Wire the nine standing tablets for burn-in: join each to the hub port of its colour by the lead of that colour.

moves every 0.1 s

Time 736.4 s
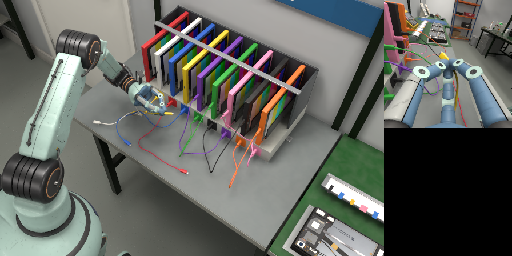C552 R475756470573501432436533431000t500494649i506503649m494504649e421683465

R500501507489489502500
R500501508489489502500
R500500508490488502500
R500500508490488501500
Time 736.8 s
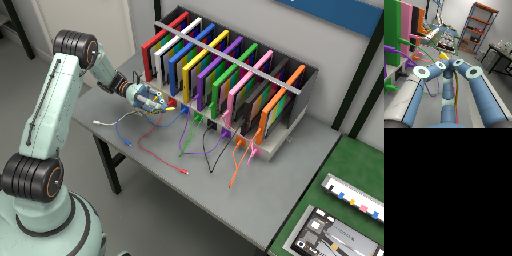C552 R476756474584493446448519417000t500494649i506503649m494504649e419684466

R500501508490488500500
R501501508490487500500
R501501508490487500500
R500501508491487499500
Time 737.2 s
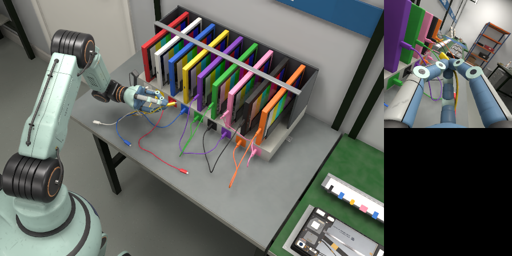C552 R476756478592487464465505407000t500494649i506503649m494504649e417684467

R501501508491487499500
R502501508491487498500
R502501507491486498500
R502501506491486497500
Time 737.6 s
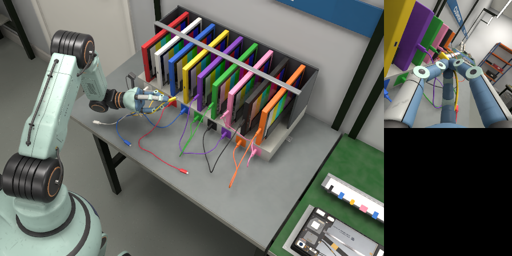C552 R477756482597481485484493402000t500494649i506503649m494504649e417685467

R502501504493489497500
R501503503494491497500
R501503503495491497500
R501503502495491497500
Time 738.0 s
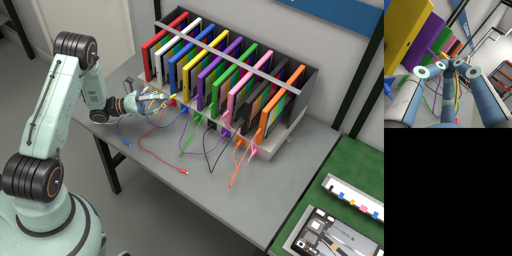C552 R477757484597476503499484401000t500494649i506503649m494504649e418687467

R501503501495491497500
R502504502496491497500
R502504503496491497500
R502505502496491497500
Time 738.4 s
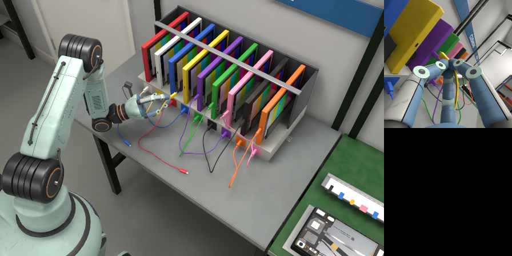C552 R478759486595473517511477403000t500494649i506503649m494504649e422689468

R503507504495490497500
R506510507495490496500
R510510512497493497500
R512510515
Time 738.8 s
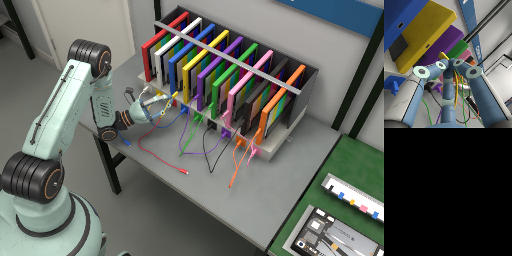C552 R480762489590470531522471407000t500494649i506503649m494504649e427695468

R510507513
R506505509
R503502504
R501500501
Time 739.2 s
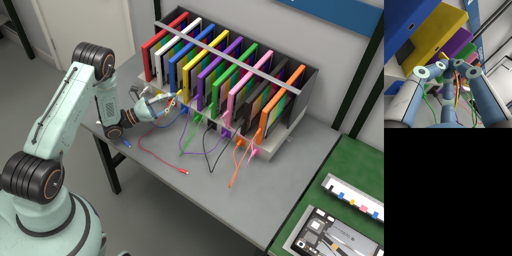C552 R483765494590470531522471407000t500494649i506503649m494504649e429697468

hold
hold
hold
hold
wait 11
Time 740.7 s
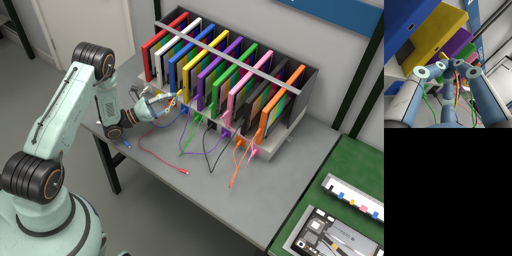C552 R483765494590470531523471407000t500494649i506503649m494504649e429697468

hold
hold
hold
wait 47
R500499501502500503500
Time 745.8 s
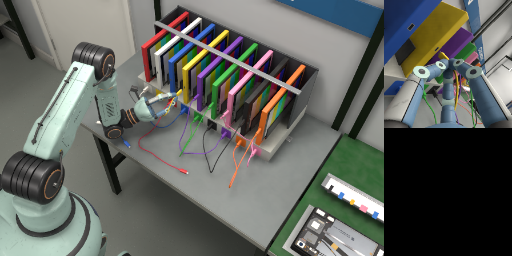C552 R483765494590470531523471407000t500494649i506503649m494504649e429697468

R500498502505501507500
R500498502506502508500
R500498502506502509500
R500498502506501509500
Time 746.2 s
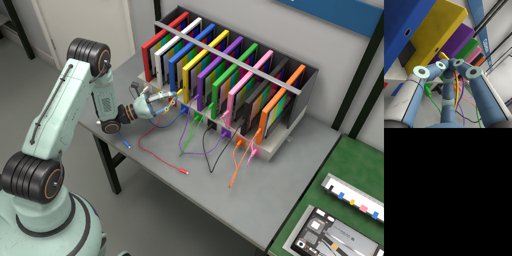C552 R483764494594478527523481405000t500494649i506503649m494504649e426692467

R500498501506501509500
R500498502506502508500
R500497502505502508500
R500498501503501505500
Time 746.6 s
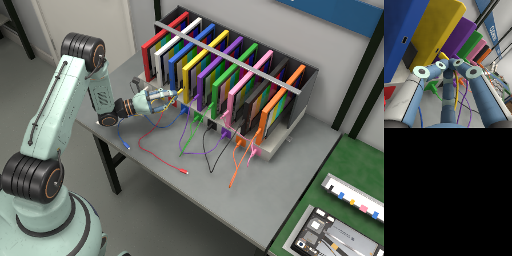C552 R483763495596487524523492403000t500494649i506503649m494504649e424686466

R500499500501500502500
hold
hold
hold
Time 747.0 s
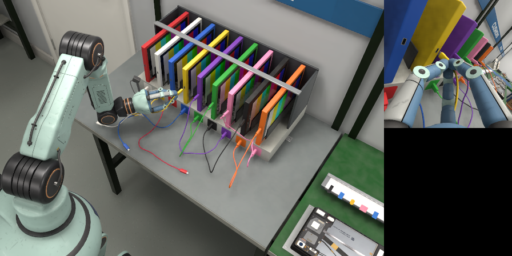C552 R483763495597489523523493403000t500494649i506503649m494504649e423685465

hold
hold
hold
hold
R501500502500501500500
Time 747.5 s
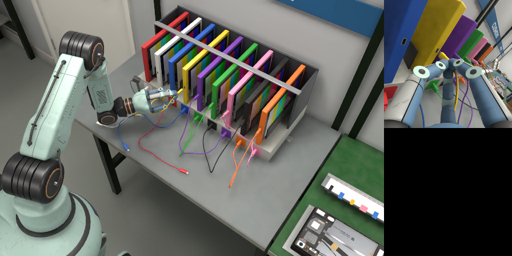C552 R484763495597489523523493403000t500494649i506503649m494504649e423685465

R502500504499503499500
R502500504
hold
R501500501
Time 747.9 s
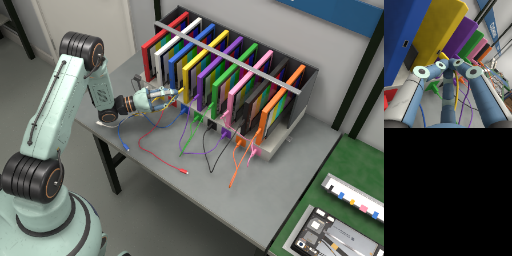C552 R484763496597488521520492402000t500494649i506503649m494504649e423686466

R502500502
hold
R501500501t500513493i484491490m515491490
R502500501t500510495i488493493m512493493
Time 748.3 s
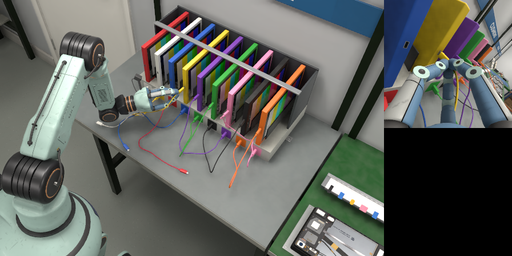C552 R485763497597488521520492402000t500494649i506504649m494504649e423686466

R503500501t500509495i490494494m510494494
R503500501
R502500502
R502500503501500502500t500510495i488493493m511493493
